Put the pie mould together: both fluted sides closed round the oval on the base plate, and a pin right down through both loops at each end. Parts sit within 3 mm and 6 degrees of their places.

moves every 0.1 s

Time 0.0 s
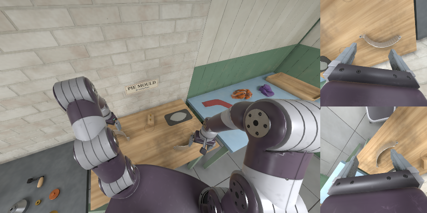C547 R559655314500600500403500525094e556539276 L420660350500600501403500525094e441550310

R501500499500500500460 L501499499
R498506502500504500460
R495516508500511500460
R492527514500522500483 L500499499
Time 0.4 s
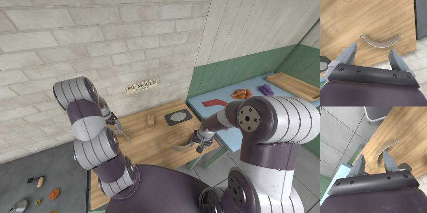C547 R557660317500600500407500536044e555541281 L420660350500600501403500525094e441550311

R490536519500534500500
R489539521501541500500
R489538520501543500500
R488537519501542500500
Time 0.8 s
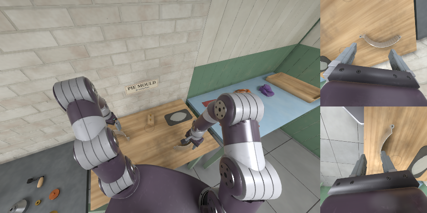C547 R553677326500600499443501582044e553553297 L420660350500600501403500525094e441550310

R488539520501541500500
R490535518502533500500
R492527514502522500500
R495516508501512501500
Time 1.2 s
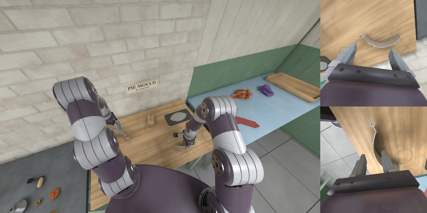C547 R548691333501600499481501598044e549567308 L420660350500600501403500525094e441550310

R498506502501505501500
R501500499
hold
hold
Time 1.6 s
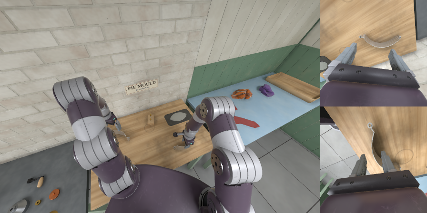C547 R548691333500600500484500599044e549568310 L420660350500600501403500525094e441550310

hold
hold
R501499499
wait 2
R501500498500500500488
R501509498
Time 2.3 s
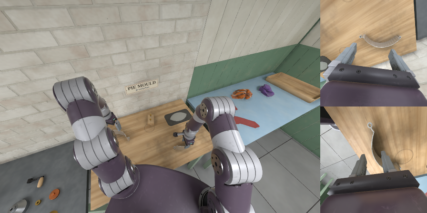C547 R548691333500600500484500599044e549568310 L420660350500600500403500525094e441550310

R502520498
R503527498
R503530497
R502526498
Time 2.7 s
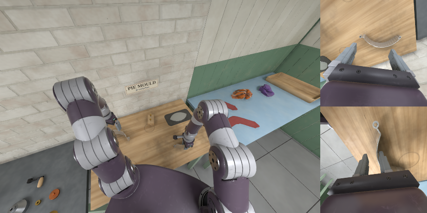C547 R549702333500600499484501599032e550577315 L420660350500600500403500525094e441550310

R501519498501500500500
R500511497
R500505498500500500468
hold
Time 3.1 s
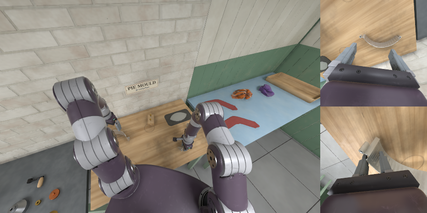C547 R549707333500600501483499599029e549582316 L420660350500600500403500525094e441550310

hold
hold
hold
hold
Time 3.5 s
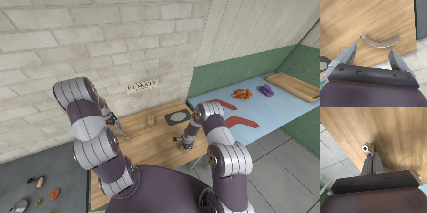C547 R549707333500600501483499599007e550581316 L420660350500600500403500525094e441550310

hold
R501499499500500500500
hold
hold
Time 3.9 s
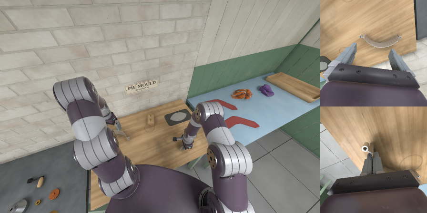C547 R549707333500600501483499599007e549581316 L420660350500600500403500525094e441550310

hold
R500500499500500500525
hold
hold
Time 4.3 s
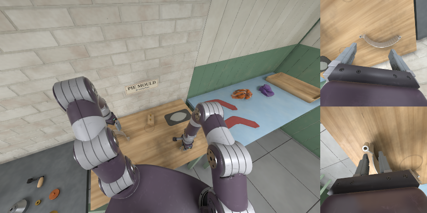C547 R549707333501600500483500599032e549581316 L420660350500600500403500525094e441550310

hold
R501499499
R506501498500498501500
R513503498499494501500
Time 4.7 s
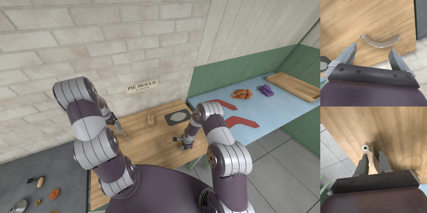C547 R550707333500600501482500598032e550581316 L420660350500600500403500525094e441550310

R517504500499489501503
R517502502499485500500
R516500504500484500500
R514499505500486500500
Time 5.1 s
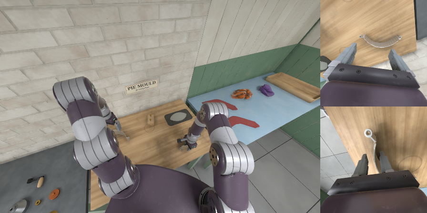C547 R557708334499600499463501593035e556583317 L420660350500600500403500525094e441550310

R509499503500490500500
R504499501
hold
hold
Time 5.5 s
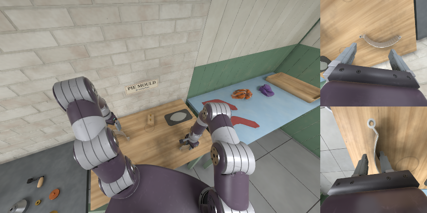C547 R559708335499600499455501589035e558583317 L420660350500600500403500525094e441550310

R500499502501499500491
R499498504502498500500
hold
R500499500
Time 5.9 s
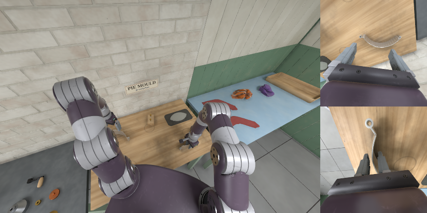C547 R559708336500600500453499588026e557583317 L420660350500600500403500525094e441550310

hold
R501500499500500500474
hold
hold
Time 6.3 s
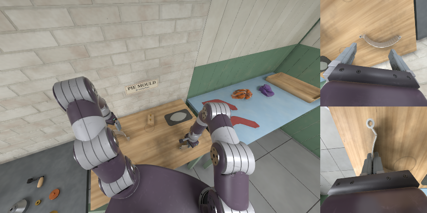C547 R559708337500600500453500588007e557583317 L420660350500600500403500525094e441550310

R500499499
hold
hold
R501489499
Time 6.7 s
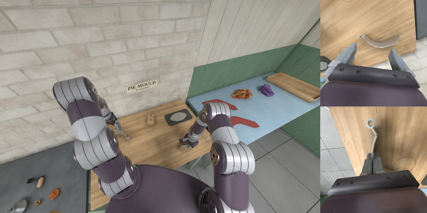C547 R558708337500600500453500588007e557583317 L420660350500600500403500525094e441550310

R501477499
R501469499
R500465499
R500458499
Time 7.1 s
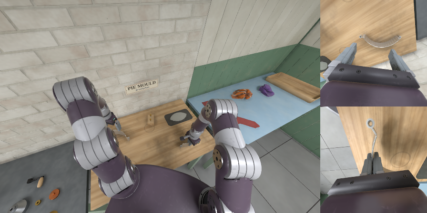C547 R559696337500600501453499588007e557573312 L420660350500600500403500525094e441550310

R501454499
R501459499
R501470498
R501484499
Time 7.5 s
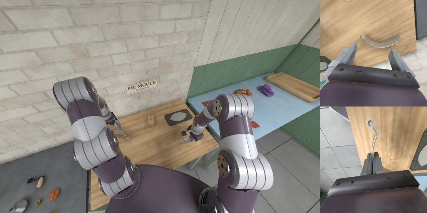C547 R559680337500600501453499588007e557560304 L420660350500600500403500525094e441550310

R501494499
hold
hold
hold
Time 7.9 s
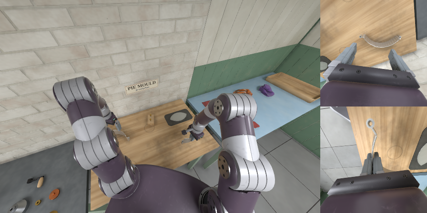C547 R559678337500600500453500588007e557559303 L420660350500600500403500525094e441550310

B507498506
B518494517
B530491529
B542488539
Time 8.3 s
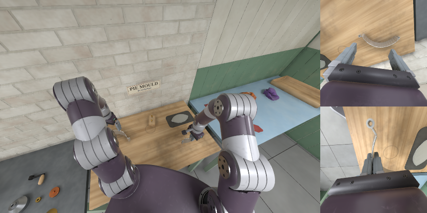C547 R559678338500600501453499588007e558559305 L421660351500600501403500525094e442550312

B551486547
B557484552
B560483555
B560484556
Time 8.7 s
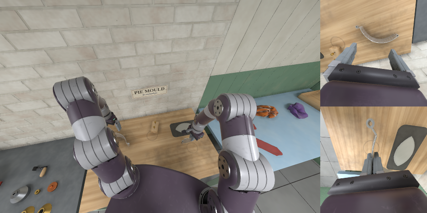C547 R558678337499600500453500588007e556559303 L420660350500600500403500525094e441550310

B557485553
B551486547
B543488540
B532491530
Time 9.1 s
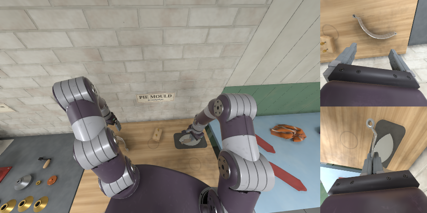C547 R558679336499600500453500588007e556559302 L420660349500600500403500525094e440550308

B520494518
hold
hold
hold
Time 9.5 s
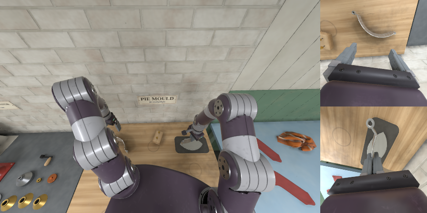C547 R558678336500600500453500588007e556559302 L420660349500600500403500525094e441550309

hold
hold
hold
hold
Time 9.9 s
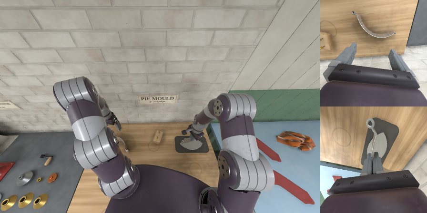C547 R559678337500600500453500588007e556559303 L420660350500600500403500525094e441550310

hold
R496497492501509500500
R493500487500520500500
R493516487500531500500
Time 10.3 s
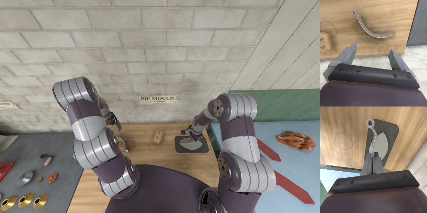C547 R557678334500600500466500594007e556559303 L420660350500600501403500525094e441550310

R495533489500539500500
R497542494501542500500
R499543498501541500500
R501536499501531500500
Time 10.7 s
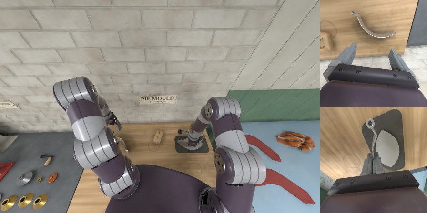C547 R555695332500600499525501597007e555571311 L420660350500600500403500525094e441550310

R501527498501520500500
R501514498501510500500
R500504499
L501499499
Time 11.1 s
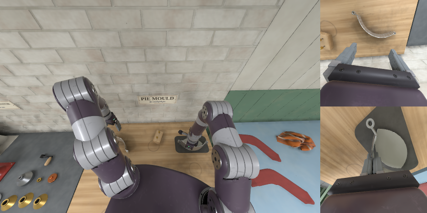C547 R555703332500600500543500590007e555577314 L420660350500600501403500525094e441550310

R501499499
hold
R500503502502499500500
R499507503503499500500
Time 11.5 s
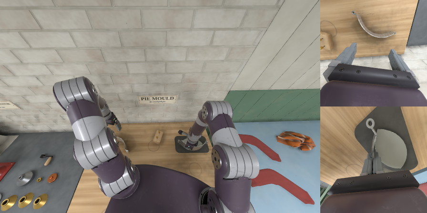C547 R555703332500600501542499591007e555578314 L420660350500600500403500525094e441550310

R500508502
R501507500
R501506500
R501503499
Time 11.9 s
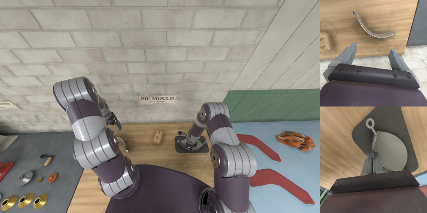C547 R555707333500600503542498591007e555581316 L420660350500600500403500525094e441550310

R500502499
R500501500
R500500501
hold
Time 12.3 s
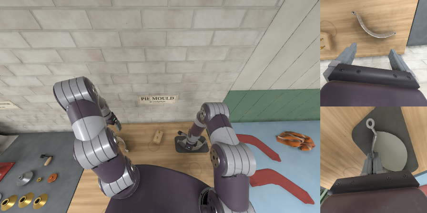C547 R555707334500600502542498591007e554581316 L420660350500600500403500525094e441550310

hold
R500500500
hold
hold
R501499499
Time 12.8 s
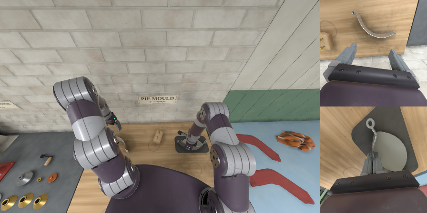C547 R555707334500600502542498591007e554581316 L420660350500600500403500525094e441550310

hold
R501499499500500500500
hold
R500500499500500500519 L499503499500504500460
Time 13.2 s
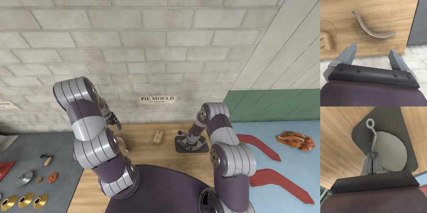C547 R555707333500600502542498591007e555581316 L420660350500600500403500525094e441550310

L496513500500513500460
R501497499 L493523501500524500460
R500490500 L491529502500535500489
R500482499 L490531502500542500500
